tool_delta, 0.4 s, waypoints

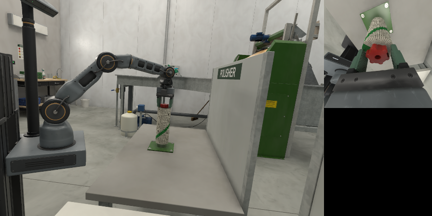R 27 163 1061, 0 100 0, 97 0 -24, 60. Base. Camera 1184, 1 17 99, 100 -7 0

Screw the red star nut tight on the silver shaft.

R500500482500500502534 B500500500
